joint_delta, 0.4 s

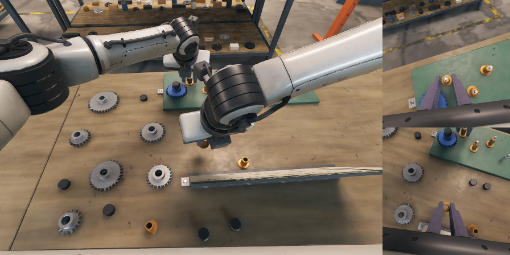R joints 104 23 -109 124 -108 71 93, 401 -38 894, 34 7 -94, 22 -98 0, 17. L joints 84 1 -96 52 65 -61 -128, 688 -3 860, 50 -6 -87, -12 -99 0, 30. Torso joints 344. Base. Camera 143 -1 1303, 59 -1 -81, -1 -100 0

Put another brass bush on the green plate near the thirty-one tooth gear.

R535587514416580488335484 L502501501501501498500500 T498 B500500500
